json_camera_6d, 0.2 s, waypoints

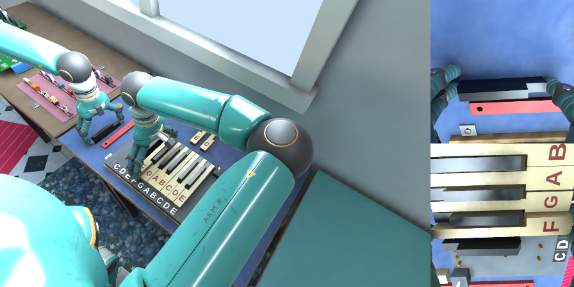R -168 29 657, -7 58 81, -56 65 -51, 126, tips 0 -83 140, 12 81 142, -12 80 143. L -349 -45 740, -8 57 82, 67 -58 47, 95, tips 0 57 146, 12 -54 147, -12 -57 146. Base. Camera 619, 7 -57 -82
{"right": {"position": [-0.168, 0.029, 0.657], "rotation": [0.823, 0.494, -0.282, -0.564, 0.647, -0.513], "gripper": 0.126, "thumb": [0.000, -0.083, 0.140], "index": [0.012, 0.081, 0.142], "middle": [-0.012, 0.080, 0.143]}, "left": {"position": [-0.349, -0.045, 0.740], "rotation": [-0.738, -0.586, 0.335, 0.670, -0.576, 0.469], "gripper": 0.095, "thumb": [0.000, 0.057, 0.146], "index": [0.012, -0.054, 0.147], "middle": [-0.012, -0.057, 0.146]}, "base": [0.000, 0.000, 0.000]}

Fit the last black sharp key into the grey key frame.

{"right": {"position": [-0.169, 0.032, 0.662], "rotation": [0.823, 0.494, -0.282, -0.564, 0.647, -0.513], "gripper": 0.126, "thumb": [0.000, -0.068, 0.146], "index": [0.012, 0.071, 0.146], "middle": [-0.012, 0.068, 0.147]}, "left": {"position": [-0.349, -0.045, 0.740], "rotation": [-0.738, -0.585, 0.335, 0.669, -0.576, 0.469], "gripper": 0.088, "thumb": [0.000, 0.053, 0.147], "index": [0.012, -0.048, 0.148], "middle": [-0.012, -0.047, 0.147]}, "base": [0.000, 0.000, 0.000]}
